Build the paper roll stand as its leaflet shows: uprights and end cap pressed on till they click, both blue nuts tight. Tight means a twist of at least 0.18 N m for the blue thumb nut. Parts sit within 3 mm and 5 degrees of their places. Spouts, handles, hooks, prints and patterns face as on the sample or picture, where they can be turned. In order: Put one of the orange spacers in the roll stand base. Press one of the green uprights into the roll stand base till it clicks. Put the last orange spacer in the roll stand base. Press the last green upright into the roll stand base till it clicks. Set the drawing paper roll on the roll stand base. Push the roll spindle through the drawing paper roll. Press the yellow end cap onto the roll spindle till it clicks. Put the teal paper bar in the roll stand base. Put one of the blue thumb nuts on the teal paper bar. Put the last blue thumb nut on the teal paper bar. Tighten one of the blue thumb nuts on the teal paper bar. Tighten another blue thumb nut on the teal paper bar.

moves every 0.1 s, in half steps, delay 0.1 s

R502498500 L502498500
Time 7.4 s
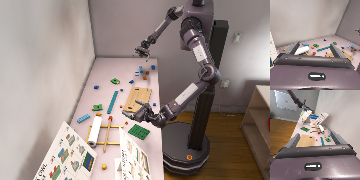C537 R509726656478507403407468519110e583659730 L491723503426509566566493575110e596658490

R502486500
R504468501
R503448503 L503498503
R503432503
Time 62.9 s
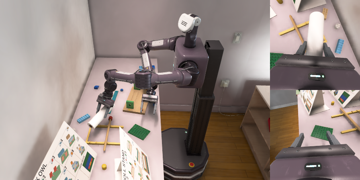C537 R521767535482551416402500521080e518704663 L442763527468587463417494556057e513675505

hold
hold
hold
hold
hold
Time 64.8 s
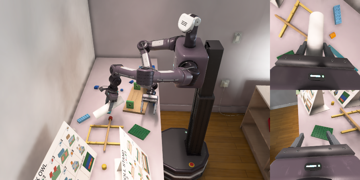C537 R521767535482551416402500521080e518704664 L453761544474595484461504592057e516669502

L528498540505534489500e500494504
L529498538505536489500e500492504
L528496540505536489500
L528496540506536492500
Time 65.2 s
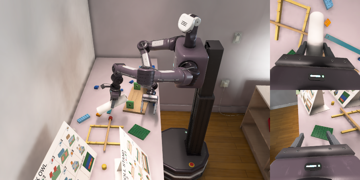C537 R521767535482551416402500521080e518704664 L458762552478597493484503599057e516668502

L528496540507536494500
L527496537506536496500
L528496540506536496500
L528496540508536497500
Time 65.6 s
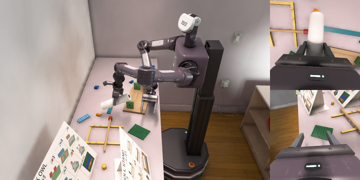C537 R521767535482551416402500521080e518704664 L464762560483599503512499599057e516668501

L528496540510538498500
L526496539511536501500
L526496539510536502500
L527496537510536502500
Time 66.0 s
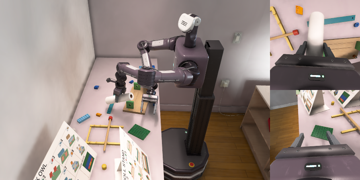C537 R521767535482551416402500521080e518704663 L469762569487598514539492592057e517668500

L529496538511536501500e500500500
L528496540511536501500e498500504
L528496540510536502500e497500507
L528496540510536502500
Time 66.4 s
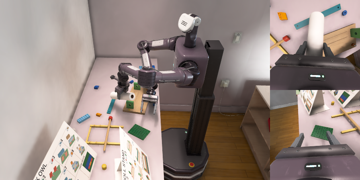C537 R521767535482551416402500521080e518704663 L475762578492596526566485574057e517668499

L527496537510536502500
L529498538512536503500
L529500538513534506500
L527502537512534508500
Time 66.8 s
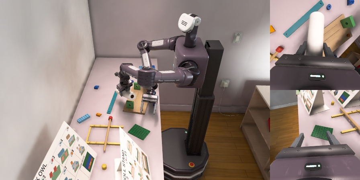C537 R521767535482551416402500521080e518704663 L480762585498594534582482554057e516669500

R502498501 L527502537514534509500
L527502537515534509500
L525504536515532511500
L525506536515532511500
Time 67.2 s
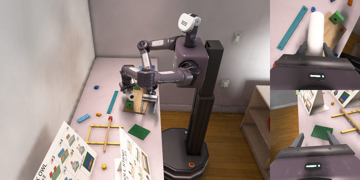C537 R521767535482551416402500521080e518704663 L486763594502590544594484529057e516671500

L527504537515532511500
L527504537515532511500
L528506535515532511500
L526506534515530511500
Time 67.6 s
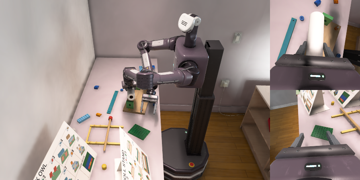C537 R521767535482551416402500521080e518704663 L492765603507584554600491500057e514675502

L523504531515528511500e494508513
L518502524512522508500e495504511
L512500517508516506500
L507500508
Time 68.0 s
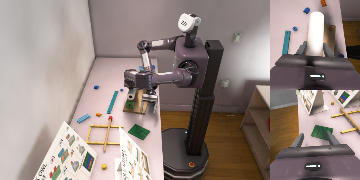C537 R521767535482551416402500521080e518704664 L496766608512580559598499482057e513676504

hold
L503496499
hold
hold
hold
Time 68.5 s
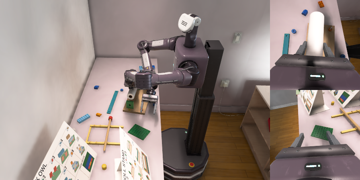C537 R521767535482551416402500521080e518704664 L497767609513579560598500479057e513677504

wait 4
L501504498500502500500
L499512497
L501522498
L502530501
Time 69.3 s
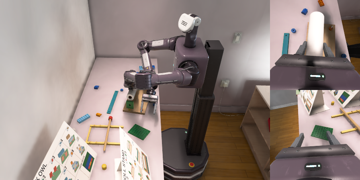C537 R521767535482551416402500521080e518704664 L496769609514579560597500478057e513677505

L502536501
L502536501
L504538500
L503536499
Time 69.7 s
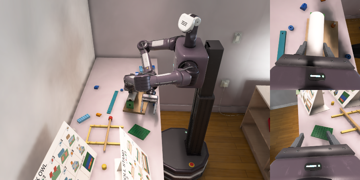C537 R521767535482551416402500521080e518704664 L496778609514579560597500478057e512683507

L503534499
L502530501
L503516499
hold
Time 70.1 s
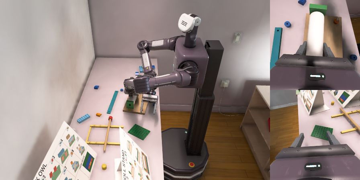C537 R521767535482551416402500521080e518704664 L496785609514579560597500478057e511687508

L500496500
hold
L502498501500500500519
hold
hold
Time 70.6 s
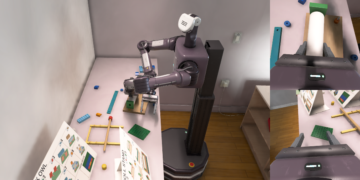C537 R521767535482551416402500521080e518704664 L496785609514579560597500478057e511687509

hold
L503500499500500500500
L503500499
L503496499
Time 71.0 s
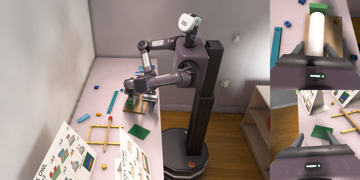C537 R521767535482551416402500521080e518704664 L496785609514579560597500478076e511687508

L502476501
L500454500500500500480
L494434493496496498500
L488428483494490495500
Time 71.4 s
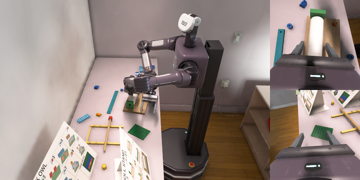C537 R521767535482551416402500521080e518704664 L496778608514579560598500478076e512685507

L475452468489480490500
L465484457484472488500
L460500453480470486500
R499500502500502500475 L460502453481472484500e499488506
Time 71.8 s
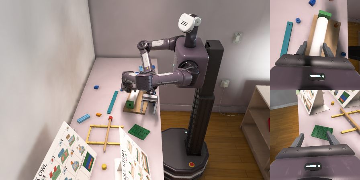C537 R521767535482551416402500521080e518704664 L489770601510584554599491495056e514678503

R495500502501506494500 L462502454483472485500e499486506
R489500504500510487500 L462500454482470487500
R482502505499516479500 L463502452482470487500
R475504506498522475500 L463502452482470487500
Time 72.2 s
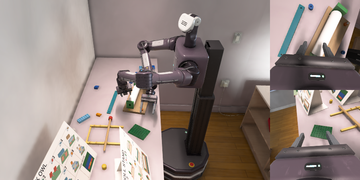C537 R519768536481553417404507527070e518704664 L480771590509589544596481519056e514675503

R472504507499524473500 L463500452480470486500
R472504507500524471500 L465500453480470486500
R472506507499524469500 L466500449481470489500
R472504507499524469500 L470500446482470492500
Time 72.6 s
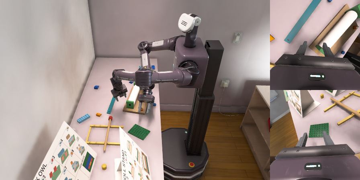C537 R513769537478557421414527543055e519707665 L472771579510594533587476544056e513674505

R472504507498524471500 L473500445481468493500
R473504505500524471500 L477500445483468494500
R472506507500524471500 L480498444483468494500
R472504507498524471500 L481498441482468496500
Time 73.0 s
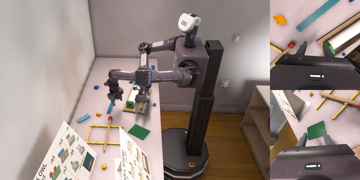C537 R506770538477562425432546558055e520709665 L466771567508597523572478566056e513673506

R472504507498524471500 L484500440481468498500
R472504507499526473500 L484500440483466499500
R472504507499526473500 L486498440483466499500
R473504505497526472500 L487498439482468500500
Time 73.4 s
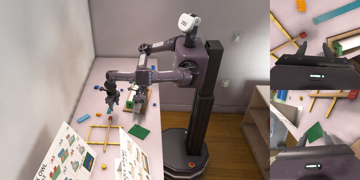C537 R499772540477566429459560569055e521712664 L461772552506599510549488586056e514672504

R472504507498528475500 L487498439482468500500
R472504509498530475500 L487498439483466499500
R472504509498530475500e498504486 L489500439483466499500
R472506507498528475500 L488500441482468500500
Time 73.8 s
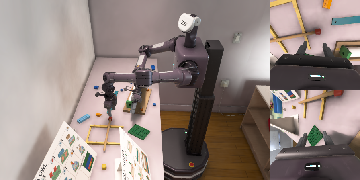C537 R492773541476570433488566574055e521714662 L458772538505600499525500597056e514673504

R471504506498528477500 L486498440483468503500
R472504507498530475500 L487496439482466505500e494502513
R472502507498530475500 L487498439482466505500e497500512
R474504508498528477500 L486496440483468508500
